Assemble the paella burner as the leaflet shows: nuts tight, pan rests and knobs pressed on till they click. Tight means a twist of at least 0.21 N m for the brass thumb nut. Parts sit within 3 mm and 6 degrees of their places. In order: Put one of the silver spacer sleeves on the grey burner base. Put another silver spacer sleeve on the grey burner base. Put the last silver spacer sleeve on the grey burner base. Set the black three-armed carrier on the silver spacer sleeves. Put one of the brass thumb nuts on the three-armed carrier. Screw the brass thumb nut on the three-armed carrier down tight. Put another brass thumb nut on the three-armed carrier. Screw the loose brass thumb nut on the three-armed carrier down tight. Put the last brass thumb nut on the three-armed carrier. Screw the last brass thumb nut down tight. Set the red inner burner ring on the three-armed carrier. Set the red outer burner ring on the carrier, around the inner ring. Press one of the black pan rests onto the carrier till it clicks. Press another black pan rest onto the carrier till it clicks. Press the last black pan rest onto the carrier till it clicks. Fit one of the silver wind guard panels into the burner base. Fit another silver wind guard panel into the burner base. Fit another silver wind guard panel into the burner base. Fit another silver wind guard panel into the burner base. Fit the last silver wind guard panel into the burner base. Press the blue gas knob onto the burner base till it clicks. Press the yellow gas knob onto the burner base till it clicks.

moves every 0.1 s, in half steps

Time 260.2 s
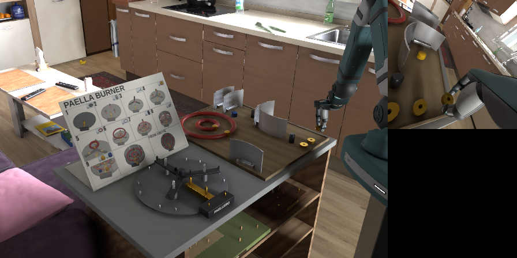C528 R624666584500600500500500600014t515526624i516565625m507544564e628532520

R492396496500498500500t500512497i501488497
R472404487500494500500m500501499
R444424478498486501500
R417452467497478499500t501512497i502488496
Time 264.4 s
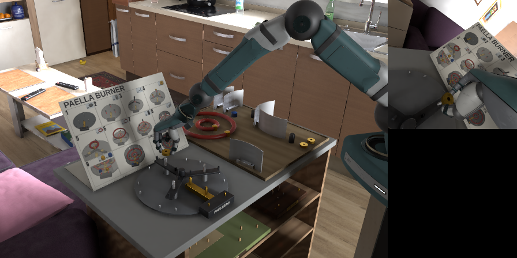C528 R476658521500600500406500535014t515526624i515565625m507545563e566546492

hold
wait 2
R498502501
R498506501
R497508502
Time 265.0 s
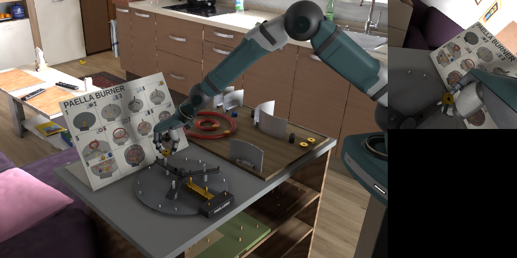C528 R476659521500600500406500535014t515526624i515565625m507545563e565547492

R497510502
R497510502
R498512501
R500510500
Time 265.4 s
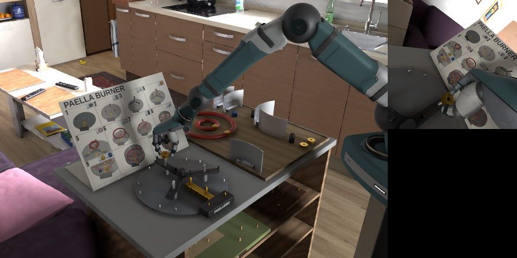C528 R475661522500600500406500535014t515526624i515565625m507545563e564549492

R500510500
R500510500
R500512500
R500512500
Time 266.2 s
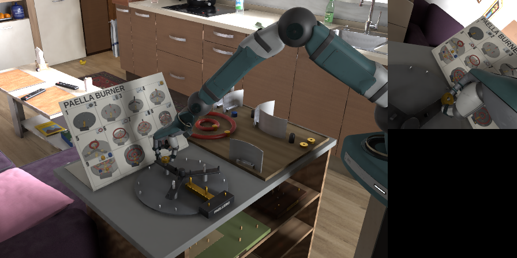C528 R475666522500600500406500535014t515526624i515565625m507545563e562551493

R500512500
R500508500
R500504500
hold
hold
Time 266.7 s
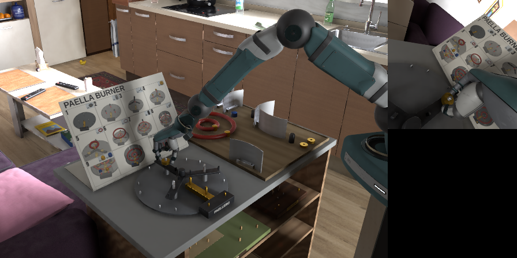C528 R475667522500600500406500535014t515526624i515565625m507545563e562552493

Rt501507499i501494499
Rt500501500i500500501
Rt500498500i500502500
Rt500496500i500504500
Rt500494500i500507499m500499503
Rm500499506
Ri500504500m500500506
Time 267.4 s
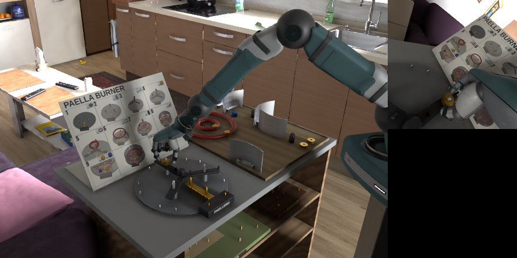C528 R475667522500600500406500535023t514520624i515572625m507544566e562552493

Rt501499500m500500506
R502502499m500500505
R502502496m500500504
R502502496
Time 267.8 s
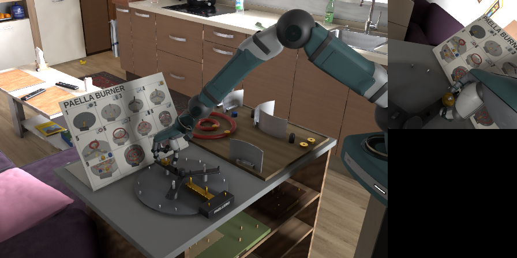C528 R475668521500600500406500535025t515519624i515574625m507544573e562552493

hold
Rm500500501
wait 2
Rt500505500i500495500
hold
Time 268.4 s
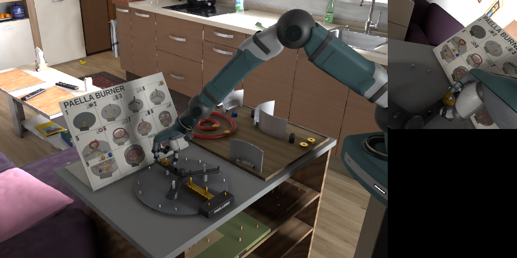C528 R475668521500600500406500535021t515521624i515572625m507544574e562552493

Rt500505500i500495500
Rt500504500i500495500
Rt500504500i500495500
Rt500504500i499500500
R502500499t500501499i500497499
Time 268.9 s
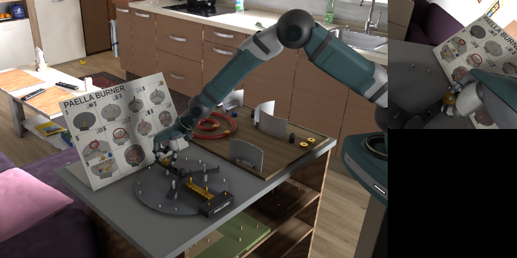C528 R475668521500600500406500535015t515526625i515569626m507544574e562552493

Rt500506498i501492498m500500499
Rt500510497i502486496m500500497
Rt501512497i502485496
Rm500500497
Rm500500497
Rm500500497
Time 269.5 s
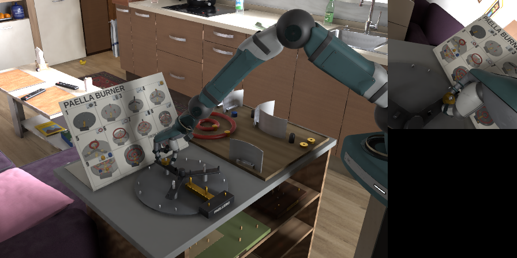C528 R475668521500600500406500535013t515527624i515567625m507544570e562552493

Rm500500497
hold
Rm500500497
hold
Rm500500497
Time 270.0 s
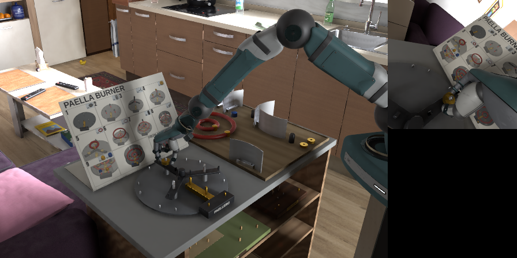C528 R475668521500600500406500535013t515527624i515567625m507544565e562552493

hold
hold
Rm500501498
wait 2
Rt500507498i501493498m500499502
Rt500496500i500504500m500499503
Rt498495500i502505500m500499504
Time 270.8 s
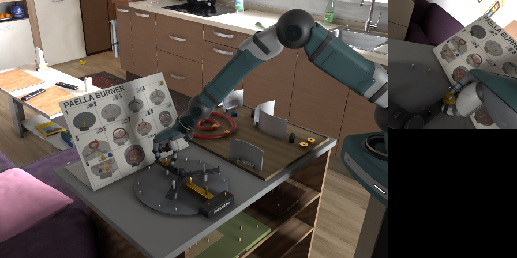C528 R476668521500600500406500535015t515527624i515569625m507544564e562552493

Rt492497500i507502500m500500503
Rt486502500i513497500
Rt484507500i515493500m500500502
Rt489508500i510492500
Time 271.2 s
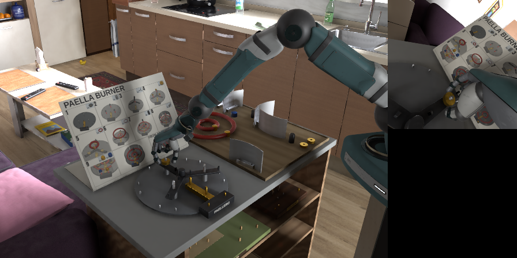C528 R476668521500600500406500535015t502526624i528568625m507544567e562552493

Rt499510500i502491499m500500502
Rt507513499i495488497
Rt511514498i492486496
Rt512508499i494490497
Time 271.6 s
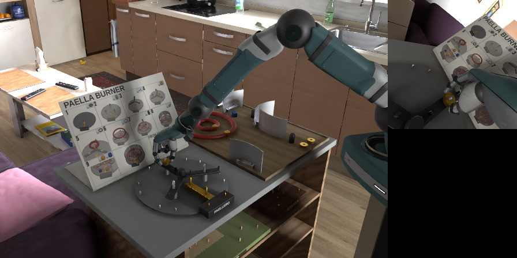C528 R476668521500600500406500535002t500535624i530561625m507544569e562552493

Ri494490497
Rt512508498i494490496m500500501
Rt512509498i493490496
Rt513510497i493489496
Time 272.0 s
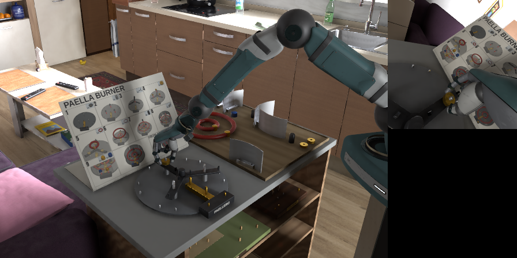C528 R475668521500600500406500535007t504532624i526564625m507544570e562552493

Rt513511496i493489495
Rt513512496i494488496
Ri495487496
Rt509514496i497486496
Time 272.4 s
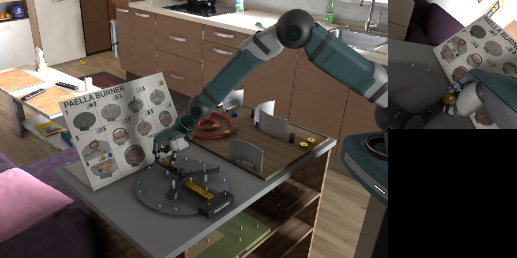C528 R476668521500600500406500535012t513528624i518567625m507544570e562552493

Rt503498500i497501500
Rt501495500i499504500
Rt500495499
Rt495497499i504502499
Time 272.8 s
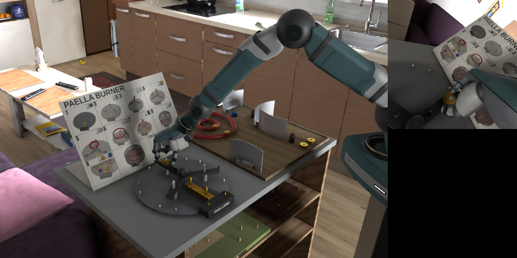C528 R476668521500600500406500535018t515524624i515570625m507544570e562552493

Rt489501500i511499500
Rt484506500i515495500
Rt486508500i513493500
Rt494509499i505491499
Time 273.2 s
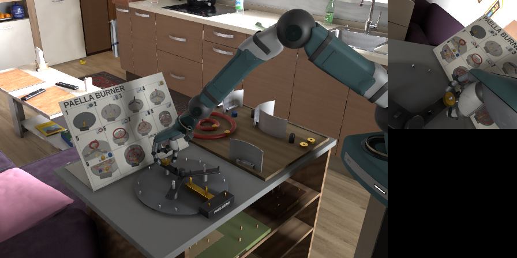C528 R476668521500600500406500535012t499528624i530567625m507544570e562552493

Rt504512499i497489498
Rt510514499i493486497
Rt512509500i494489497
Ri494490497
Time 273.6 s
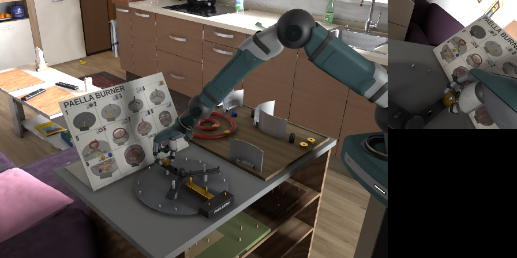C528 R475668521500600500406500535003t500535624i530561625m507544570e562552493

Rt512508498i494490496
Rt512508498i493490496
Rt513509497i493490496
Rt513510496i492489495
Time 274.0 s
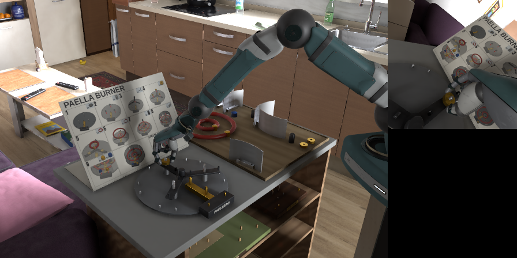C528 R475668521500600500406500535007t504532624i527564626m507544570e562552493

Rt513511496i493488495
Rt512513496i494487496
Rt510514496
Rt504499500i497500500
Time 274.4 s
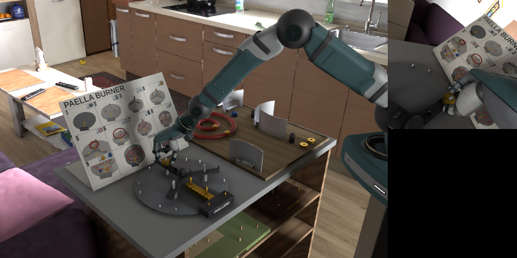C528 R475668521500600500406500535012t512528624i517567625m507544570e562552493

Rt502496500i499502500
Rt501495500i499504500
Rt498496500i502503500
Rt491499500i508500500
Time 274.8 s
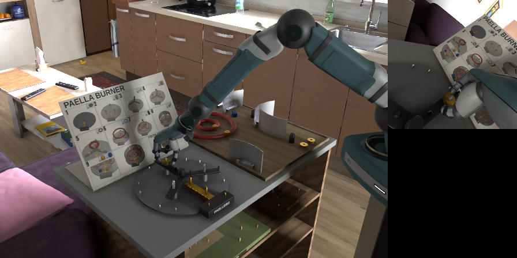C528 R476668521500600500406500535019t515524624i515571626m507544570e562552493

Rt485504500i514496500
Rt485508499i515493499
Rt491509499i509492499
Rt501511499i501490498
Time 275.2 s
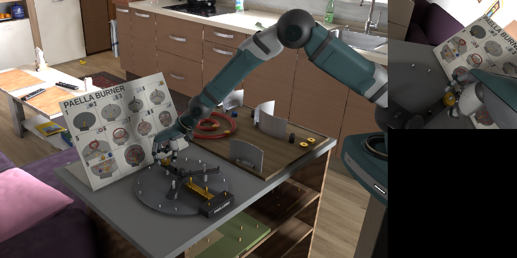C528 R476668521500600500406500535010t498530624i532565625m507544570e562552493

Rt508513499i494487497
Rt510513499i492486497
R500500500t511508500i493490498
Rt512507499
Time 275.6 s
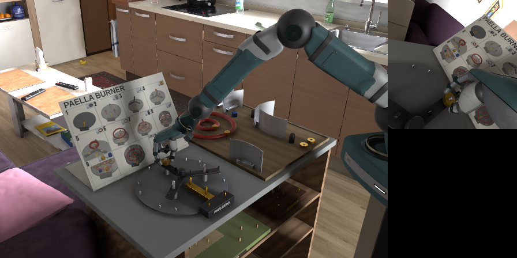C528 R475668521500600500406500535003t500534624i529561626m507544570e562552493

Ri494490496
Rt512509497i493490495
Rt513510497i493490495
Rt513511496i493489495
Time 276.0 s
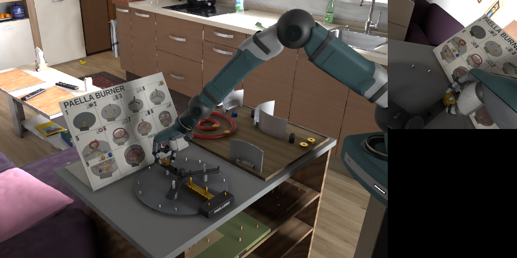C528 R475668521500600500406500535009t506530624i524565625m507544570e562552493

Rt513512496i494488496
Ri495487496
Rt509514495
Rt502498500i497502500
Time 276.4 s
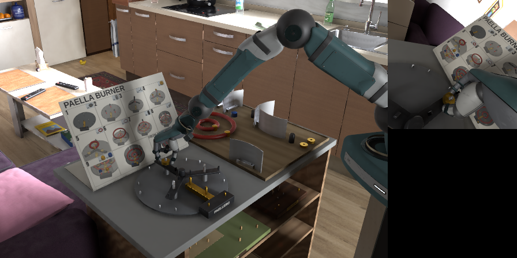C528 R475668521500600500406500535012t515528624i516567625m507544570e562552493

Rt500495500i499505500
Rt499495500i501504500
Rt494497500i506502500
Rt487502500i512498500
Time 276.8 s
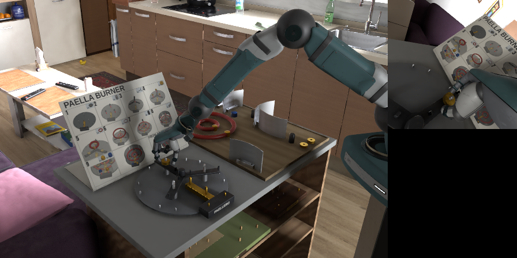C528 R476668521500600500406500535019t515524624i516571625m507544570e562552493

Rt484507500i515494500
Rt488509500i512492500
Rt497510499i504491499
Rt506512499i496488498
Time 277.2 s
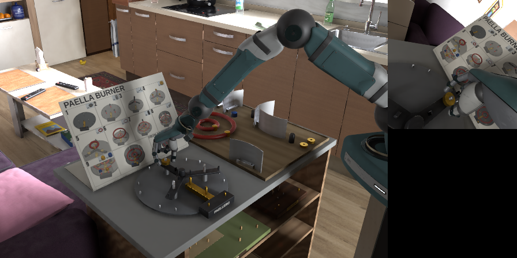C528 R476668521500600500406500535007t498532624i532563625m507544570e562552493

Rt510514498i492486496
Rt511508500i493489497
Rt511508499
Rt512508498i494490496
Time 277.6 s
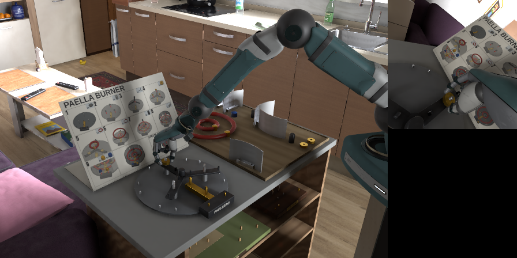C528 R475668521500600500406500535004t501534624i529562626m507544570e562552493

Rt512509498i493490496
Rt513509497i493490495
Rt513511496i493489495
Rt513512496i494488496
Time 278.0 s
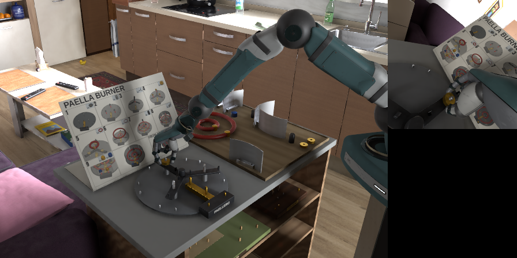C528 R475668521500600500406500535010t507530624i523566625m507544570e562552493

Rt512513496i494487496
hold
Rt503499500i496500500
Rt501496500i499503500
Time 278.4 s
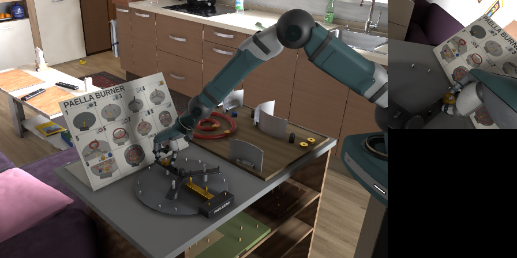C528 R475668521500600500406500535013t515528624i515568625m507544570e562552493

Rt500495500i500504500
Rt497497499i504503499
Rt490500500i510500500
Rt485505500i515495500
